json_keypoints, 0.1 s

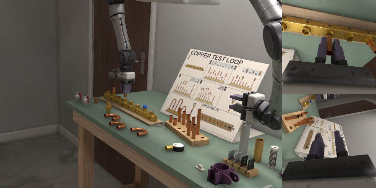R 104 -245 233, 0 100 -1, 0 1 100, 27. L 102 478 102, 0 0 -100, 1 100 0, 14. Base. Camera -902 -1077 586, 56 79 -26, 82 -57 5
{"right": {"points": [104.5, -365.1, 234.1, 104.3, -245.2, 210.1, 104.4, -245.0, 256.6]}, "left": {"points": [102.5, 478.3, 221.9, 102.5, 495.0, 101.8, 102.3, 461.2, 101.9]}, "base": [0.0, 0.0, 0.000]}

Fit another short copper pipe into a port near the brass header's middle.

{"right": {"points": [104.5, -364.9, 234.0, 104.2, -245.0, 210.1, 104.4, -244.8, 256.6]}, "left": {"points": [102.4, 478.2, 212.8, 102.5, 488.1, 92.8, 102.4, 468.1, 92.9]}, "base": [0.1, -0.1, 0.000]}
